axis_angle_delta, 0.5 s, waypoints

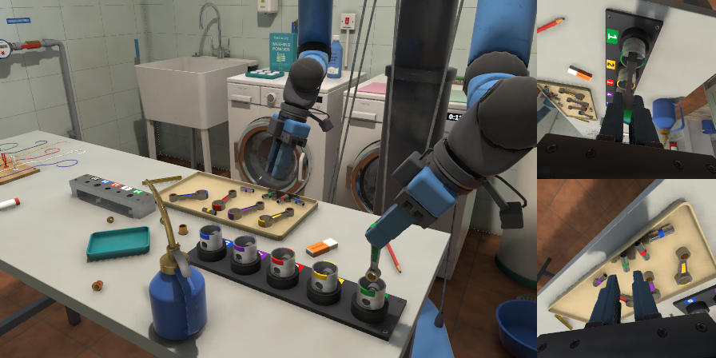R 333 -134 72, 32 -13 -94, 38 93 0, 20. L 553 231 144, 8 -56 -82, 99 15 -1, 14. Base. Camera 1036 437 441, -70 -59 -40, -64 77 0

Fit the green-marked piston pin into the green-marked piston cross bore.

right position: 1.7 -0.7 -4.8; rotation: -0.01 0.08 -1.00 0.5
left position: 0.0 0.0 -2.0; rotation: -0.52 -0.47 0.71 0.7; gripper: 0.0
base: 0.0 0.0 0.0
